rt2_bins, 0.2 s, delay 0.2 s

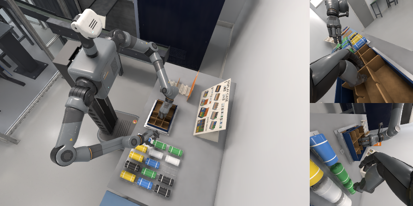R 468 -240 137, 65 -8 -76, 12 99 -1, 50, tips 17 14 124, 27 80 125, 6 80 125, -13 41 67. L 464 6 52, -3 -12 -99, 20 97 -12, 16, tips 17 -30 123, 25 -63 124, 6 -63 124, -13 -40 65. Base. Camera 535 -560 1275, -11 47 -88, 97 26 2

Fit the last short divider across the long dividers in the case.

0 128 128 128 128 128 128 122 128 128 128 128 128 128 128 128 128 128 128 128 128 128 146 128 128 128 211 128 128 128 128 128 128 128 128 128 128 128 128 128 128 128
